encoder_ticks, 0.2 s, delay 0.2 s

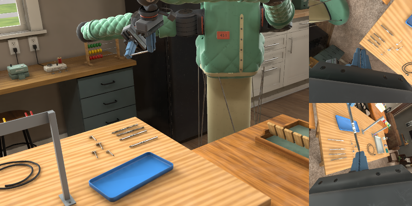R joints 77 82 -65 135 -135 71 0, 690 -435 1097, 85 -11 -51, 41 -47 78, 2. L joints 111 -8 -97 58 129 -96 -48, 757 -330 1136, -28 -5 -96, 87 -42 -24, 5. Torso joints 577. Camera 2005 -107 1402, -92 -17 -36, -15 99 -6
2927,2983,1310,3582,512,2855,2043,2,3309,1954,940,2712,3512,958,1502,5,577

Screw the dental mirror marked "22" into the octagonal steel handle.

2976,2966,1323,3487,838,2885,1913,0,3329,2013,947,2845,3411,1108,1487,0,579
